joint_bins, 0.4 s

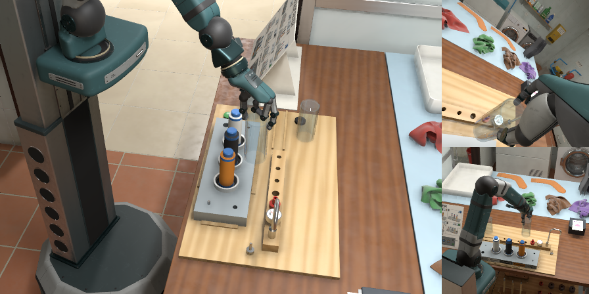R joints 7 18 119 6 0, 585 -45 290, 1 0 -100, 99 -12 1, 34, tips 15 14 125, 15 81 125, 6 45 63. Torso joints 776. Base. Camera 923 -1009 1096, -31 68 -66, 90 43 3

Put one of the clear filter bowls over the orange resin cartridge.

136 98 165 121 129 49 128 128 128 128 128 128 128 128 128 128 128 128 128
